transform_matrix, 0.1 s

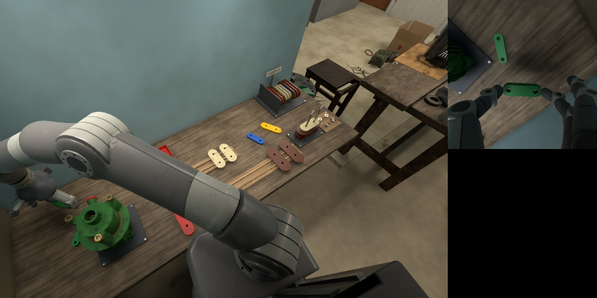R 502 570 111, 0 1 -100, 58 82 1, 77, tips 0 -51 176, 30 96 176, 0 49 178, -30 95 176. Base. Head -23 55. Camera 7 129 853, 53 -22 -82, -39 -92 0
matrix: -0.816 0.579 0.003 0.502 0.579 0.815 0.011 0.570 0.004 0.011 -1.000 0.111; gripper: 0.077; thumb: 0.000 -0.051 0.176; index: 0.030 0.096 0.176; middle: 0.000 0.049 0.178; ring: -0.030 0.095 0.176
base: 0.000 0.000 0.000
head: -0.399 0.958

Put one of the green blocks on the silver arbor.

matrix: -0.784 0.621 0.000 0.500 0.621 0.784 0.003 0.544 0.001 0.002 -1.000 0.171; gripper: 0.062; thumb: 0.000 -0.042 0.175; middle: 0.000 0.034 0.177; ring: -0.030 0.094 0.177
